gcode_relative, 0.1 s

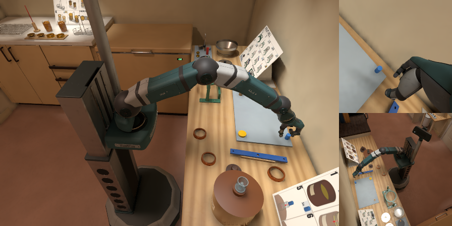R 790 67 103, -1 -1 -100, 100 8 -1, 24, tips 15 19 124, 16 74 125, 7 44 74. Base. Camera 316 -597 872, -10 71 -70, 99 10 -4

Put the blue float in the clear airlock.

G91 G1 X10.5 Y12.2 Z-8.2 A0.0 B0.2 C0.7 S24.1
